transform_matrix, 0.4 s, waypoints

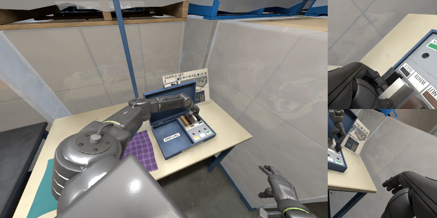R 447 -141 1003, 37 12 -92, 87 31 39, 81, tips 13 -10 103, 18 89 104, 3 90 105, -11 90 102, -24 88 86. L 656 275 893, 0 2 -100, -92 39 1, 11, tips 13 -27 104, 20 -51 105, 6 -50 105, -9 -36 47, -18 -35 43. Base. Head 43 44. Camera 113 57 1492, 52 49 -70, 69 -73 0
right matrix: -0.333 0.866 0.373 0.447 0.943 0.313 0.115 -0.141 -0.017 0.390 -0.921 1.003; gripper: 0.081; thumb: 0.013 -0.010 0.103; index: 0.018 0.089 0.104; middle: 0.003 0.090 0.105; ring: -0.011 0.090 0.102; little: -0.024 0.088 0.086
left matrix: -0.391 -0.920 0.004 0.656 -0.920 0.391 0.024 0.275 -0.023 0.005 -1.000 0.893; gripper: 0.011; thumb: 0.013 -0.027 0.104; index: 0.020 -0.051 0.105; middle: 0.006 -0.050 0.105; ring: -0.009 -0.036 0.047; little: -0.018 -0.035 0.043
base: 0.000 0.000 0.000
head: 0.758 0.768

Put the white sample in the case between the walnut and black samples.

left matrix: -0.391 -0.920 0.004 0.656 -0.920 0.391 0.024 0.275 -0.024 0.006 -1.000 0.887; gripper: 0.000; thumb: 0.014 -0.046 0.097; index: 0.018 -0.042 0.101; middle: 0.004 -0.041 0.101
